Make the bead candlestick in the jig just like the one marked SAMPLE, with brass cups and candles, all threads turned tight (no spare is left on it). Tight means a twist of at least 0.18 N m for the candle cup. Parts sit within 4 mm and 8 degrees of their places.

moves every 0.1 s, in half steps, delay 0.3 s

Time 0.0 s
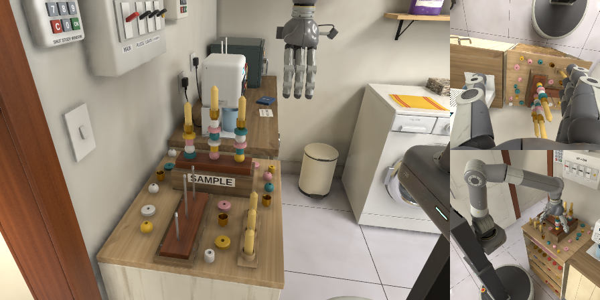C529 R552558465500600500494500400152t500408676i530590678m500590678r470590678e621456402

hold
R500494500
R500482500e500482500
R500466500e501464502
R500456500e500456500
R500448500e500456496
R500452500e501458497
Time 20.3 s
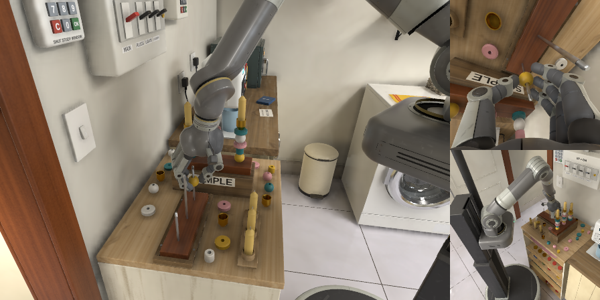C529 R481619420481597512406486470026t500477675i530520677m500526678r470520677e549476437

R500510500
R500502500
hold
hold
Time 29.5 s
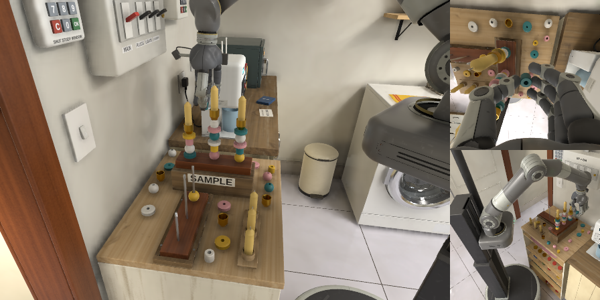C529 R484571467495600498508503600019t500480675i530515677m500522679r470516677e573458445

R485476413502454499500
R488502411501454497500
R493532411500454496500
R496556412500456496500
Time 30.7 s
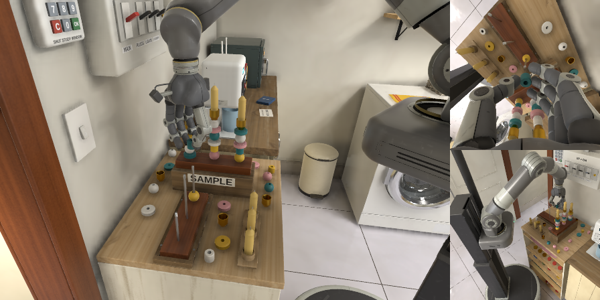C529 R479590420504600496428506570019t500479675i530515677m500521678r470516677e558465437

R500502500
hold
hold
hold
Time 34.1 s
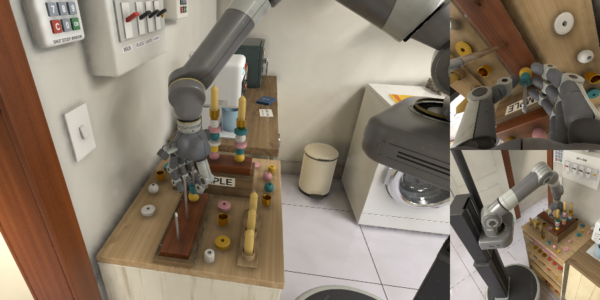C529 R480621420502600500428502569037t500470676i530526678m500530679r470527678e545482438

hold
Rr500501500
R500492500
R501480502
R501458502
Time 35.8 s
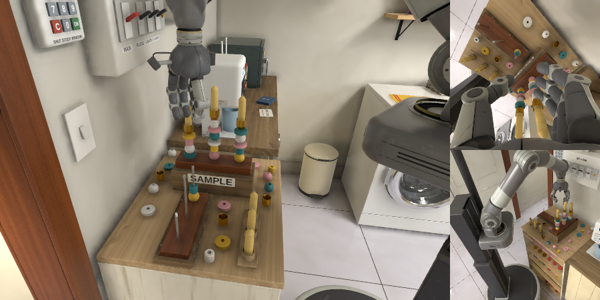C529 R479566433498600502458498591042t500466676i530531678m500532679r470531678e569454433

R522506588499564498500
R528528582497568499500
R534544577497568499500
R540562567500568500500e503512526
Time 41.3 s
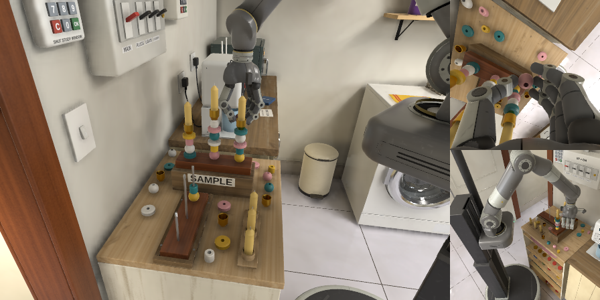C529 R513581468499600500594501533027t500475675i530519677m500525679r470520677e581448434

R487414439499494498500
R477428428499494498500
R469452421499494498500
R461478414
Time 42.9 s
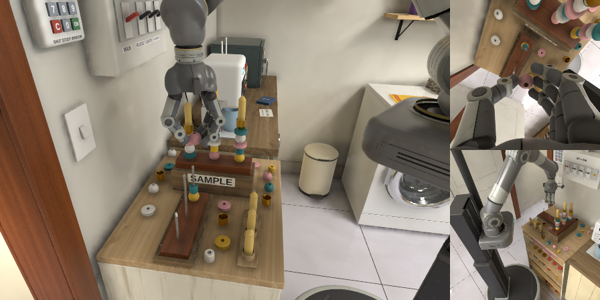C529 R480580405502600501595498531027t500475675i530519677m500525679r470519677e559454414

R495508496
R500502500
hold
R500500500
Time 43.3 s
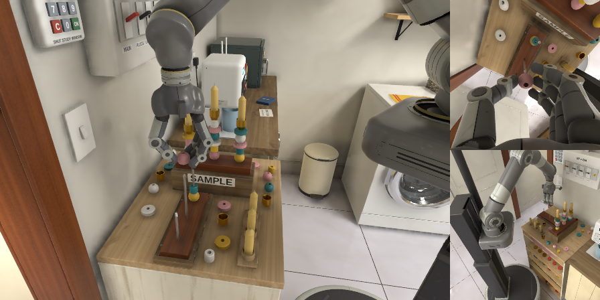C529 R476586400501600501596499529027t500475675i530519677m500525679r470519677e554458412

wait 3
R500508500499500498500
R500516500
R500524500498500496500
R500528500t500506499i500499500m500489497e484518513
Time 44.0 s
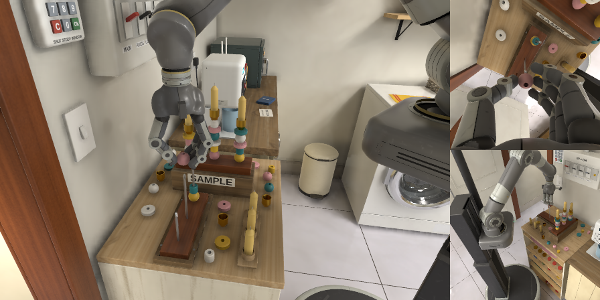C529 R476587400501600500596499529027t500475675i530519677m500525679r470519677e554459412

R500524500
R502520499
R502518499
R500522500m500490497
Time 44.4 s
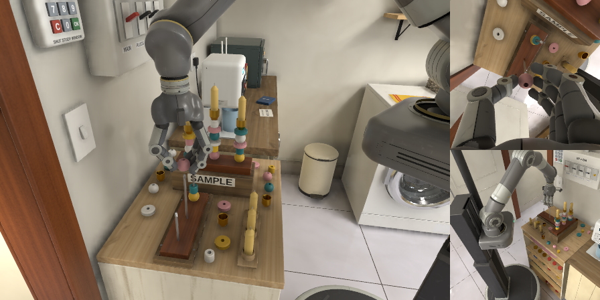C529 R476592400503600499596497529027t500475675i530519677m500525679r470519677e551462414

R501530502t500505498m500491497
R501540502t500504499i500501501r500501501
R502554499m500492498e475526488
R500568500t500504499e468532474
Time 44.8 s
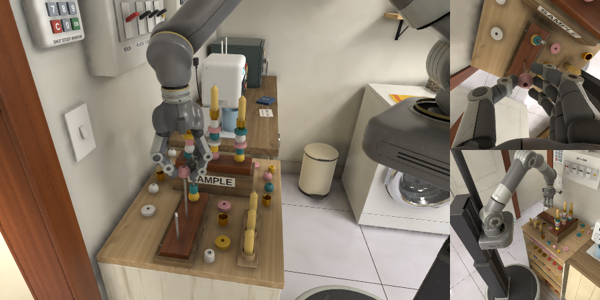C529 R476598400503600499596497529027t500475676i530518677m500525679r470519677e548464414

R499572498i500501500e467534468
R500568500t500503499m500493498r500501500e470534469
R500556500t500502499i500501500e475532479
R500544500e480526484
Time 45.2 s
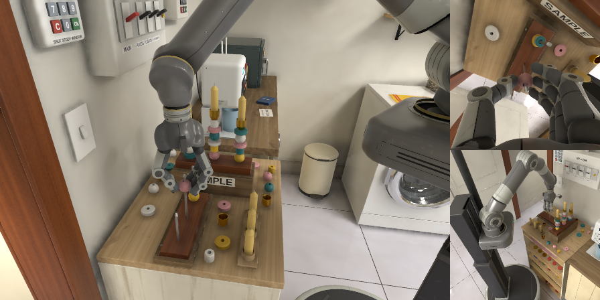C529 R476610400504600499596497529027t500475676i530519678m500525679r470520677e542471409

R500526500e487514484
R500510500t500505499m500492498e495506487
R500502500t500507498i500499499m500491497r500499499e499502494
Rt500507498i500498499r500498499e499500498
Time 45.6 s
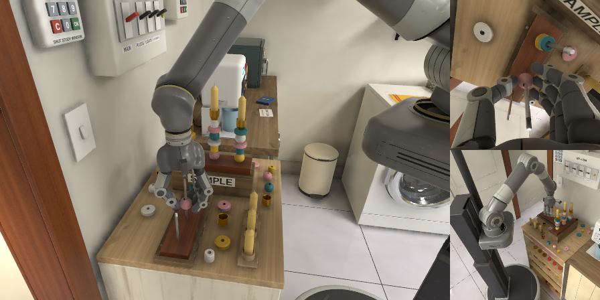C529 R476622400504600499596497529028t500474676i530520677m500525679r470521677e537477405

Rm500490497
Rr500499500
Rt500504499m500492498
Rt500501499i500501500m500497499
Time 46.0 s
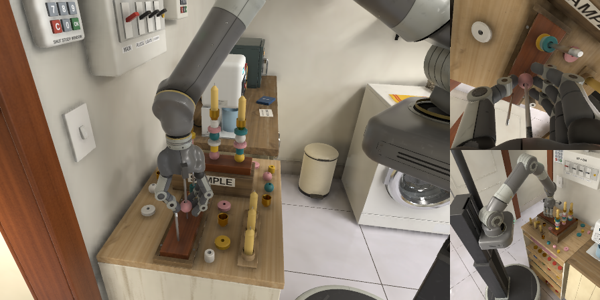C529 R476622400503600499596497529027t500475676i530519677m500525679r470520677e537477404

Rt500499500m500501500r500501500
Rt500498500i500503500m500502500r500503500
Rt500497500i500504500m500503500r500505500
Rt500495500i500505500m500504500r500506500
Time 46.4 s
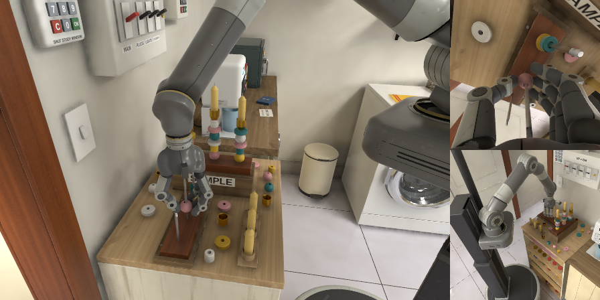C529 R476622400503600499596497529028t500474676i530519677m500525679r470519677e537477404

Rt500493500i500509501m500506499r500508501
Ri500508501m500504499r500507501
Ri500507501m500502499r500506501
hold
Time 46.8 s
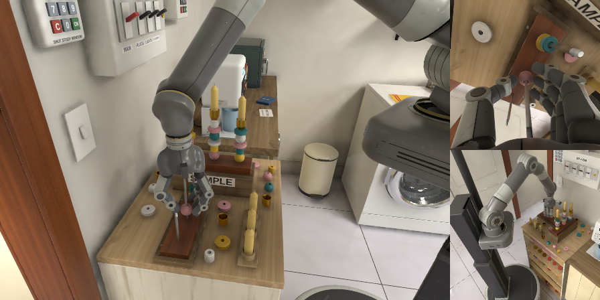C529 R476622400503600499596497529037t500470676i530524677m500530679r470525677e537477404

R501498502
R501486502
R502468499
R502440499
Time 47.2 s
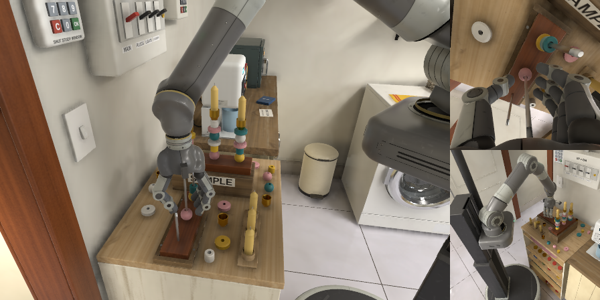C529 R476622400503600499596497529042t500466676i530530678m500532678r470531678e537477404

R503416501
R501404502
R500404500
R500424500
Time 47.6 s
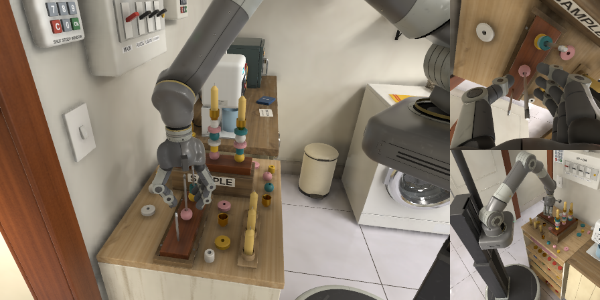C529 R476610400502600499596498529043t500466676i530531678m500532678r470531678e543469404

R500450500
R498474501
R498488501499500498500
hold
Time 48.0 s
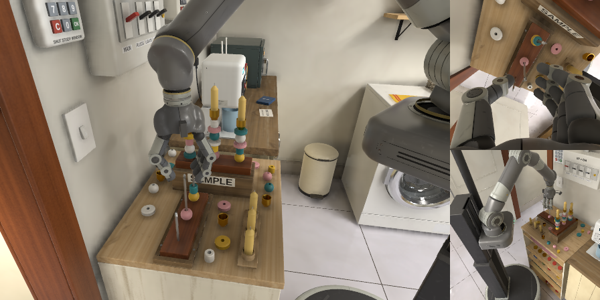C529 R477594400502600499596498529043t500466676i530531678m500532678r470531678e550460403

hold
hold
Rt500491501i500497501m500497501r500497501
Ri500495499r500495499
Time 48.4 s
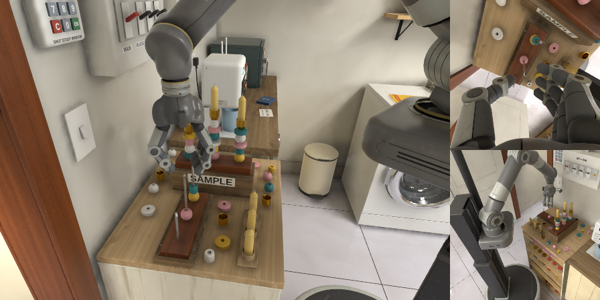C529 R477591400503600499596497529043t500466676i530531678m500532678r470531678e551460403

Rt500491501i500495499r500495499
Rt500491501i500494499m500497501r500494499
Rt500491500m500496500r500495499
Rt500491500i500496499
Rt500491500i500495499m500495499r500495499
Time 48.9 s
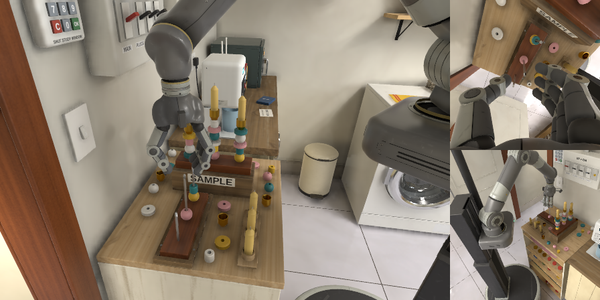C529 R477591400503600499596497529048t500458677i530527677m500529679r470527677e551460403

Rt500491500m500495499
Rt500491500i500496500r500496500
Rt500491500i500496500m500496500r500496500
Rt500491499i500496499m500496499r500496499
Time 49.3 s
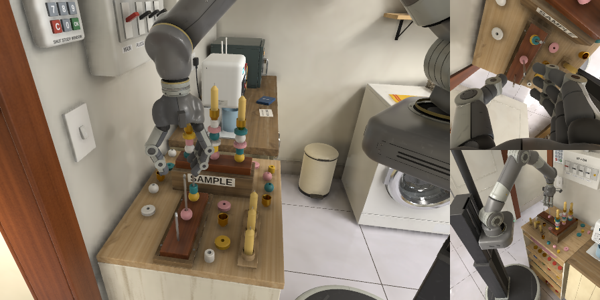C529 R477591400503600499596497529053t500448677i530521676m500525679r470521676e551460403

Rt500492499i500495499m500496500r500495499
Ri500495499m500496499r500495499
R500494500i500496499m500496499r500496499
R498486505i500496499m500496499r500496499
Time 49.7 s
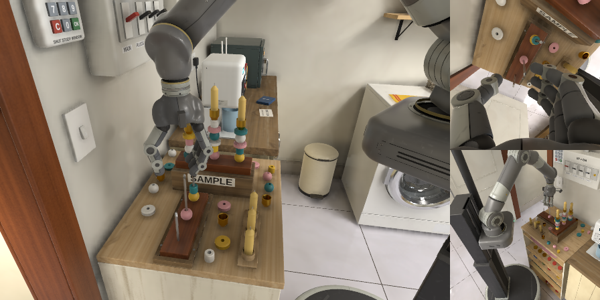C529 R477591400503600499596497529058t500439677i530517676m500520678r470517676e551460403

R498470522501496502500i500496499m500496500r500496499
R498454538501492502500i500496499m500496500r500496499
R495440557500488504500i500496499m500496499r500496499e529478530
R491430575501486506500i500496499m500495499r500496499e535476536
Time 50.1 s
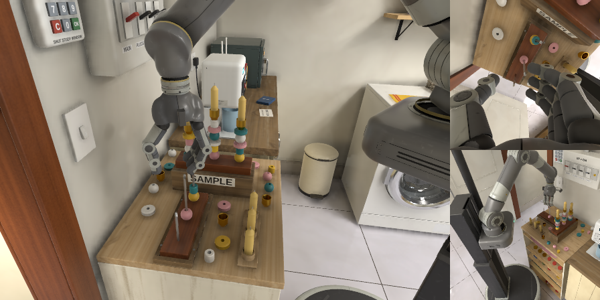C529 R476589401503600499596497529058t500435676i530512675m500516677r470512675e552458403

R492428586501486506500i500496499m500495499r500496499
R490428587501486506500i500496499m500496499r500496499
R490434592501486506500i500496499m500496499r500496499
R492444595500486504500i500496499r500496499
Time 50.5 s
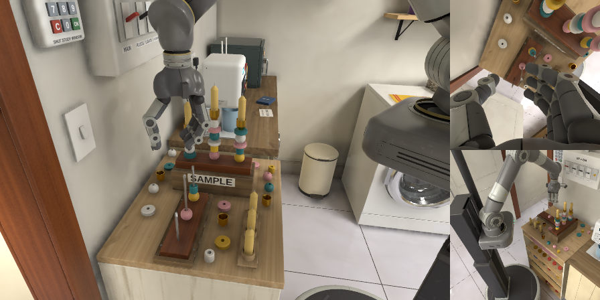C529 R475575415499600500592501538053t500435676i530507674m500511677r470508674e560453410

R495456600500486504500
R499470603500488504500
R505492597501490502500
R511512592501492502500
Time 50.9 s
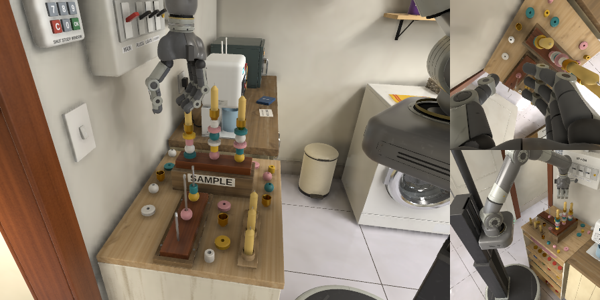C529 R473561436494600500587505548049t500435676i530503673m500507676r470503673e565451418

R516538589501494502500
R521560586500496500500
R522576575500496500500
R521588561500494500500e487538552
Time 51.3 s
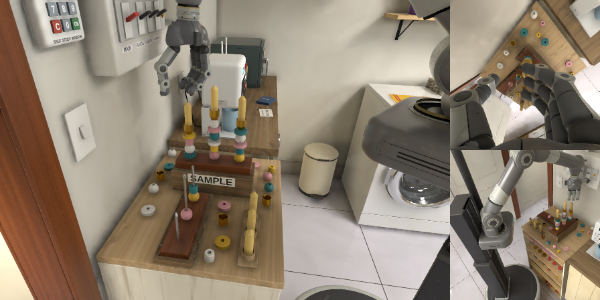C529 R474561458492600500583507555048t500435676i530502672m500506675r470502672e564455427

R521596548499494498500
R522602541499494498500
R519606531500494500500
R518606525502494499500
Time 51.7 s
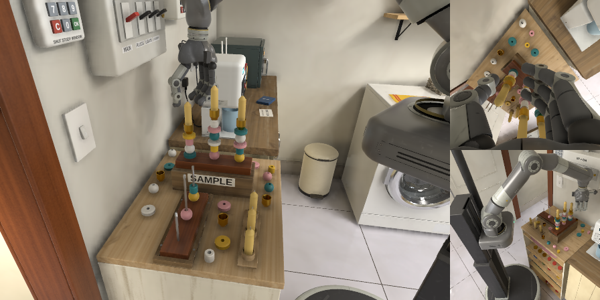C529 R479579473494600498581506558048t500435676i530502672m500506675r470502672e560464438

R517606523501494497500
R516608521500494500500
R515606519500494500500
R513598516500494500500e486562533
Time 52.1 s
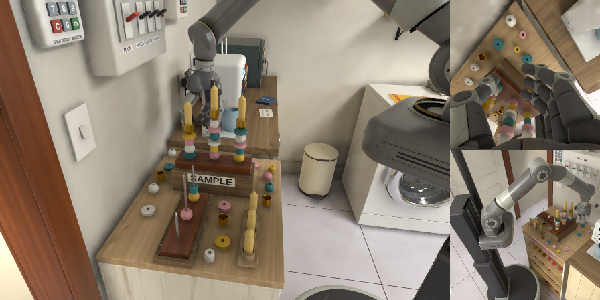C529 R483603480496600498578505562048t500435676i530502672m500506675r470502672e555476446

R509574509
R505546504501498502500
R503522501
R502510499
